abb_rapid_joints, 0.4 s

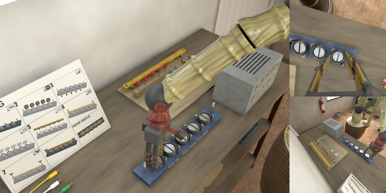R joints -58 22 29 82 0 47 31, 363 524 910, 0 0 -100, -45 89 0, 55. Torso joints 190. Base. Camera -99 910 1740, 60 -44 -67, -59 -81 0
MoveAbsJ [-57.6,21.6,28.8,82.1,-0.1,47.1,31.0], vmax, fine, tool0;
g_MoveTo 55.3;
Set_torso [190.1];
Set_base [0.0,0.0,0.0];

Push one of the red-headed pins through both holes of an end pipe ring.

MoveAbsJ [-56.1,24.9,24.8,77.2,-3.1,58.8,23.8], vmax, fine, tool0;
g_MoveTo 30.3;
Set_base [0.0,0.1,0.0];
